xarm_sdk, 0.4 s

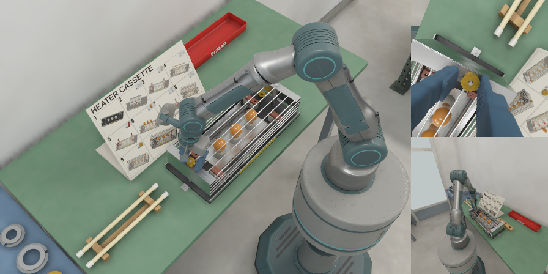R 423 349 126, 12 3 -99, 96 27 13, 35. Base. Camera -171 858 1347, 41 -41 -82, -72 -69 -2
arm.set_servo_cartesian([422.9, 348.8, 126.2, 172.8, 0.0, 105.6])
arm.set_gripper_position(334)
base.move(0.0, 0.0, 0.0)

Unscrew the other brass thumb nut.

arm.set_servo_cartesian([422.8, 348.8, 125.7, 172.8, 0.0, 105.6])
arm.set_gripper_position(183)
base.move(0.1, 0.1, 0.0)
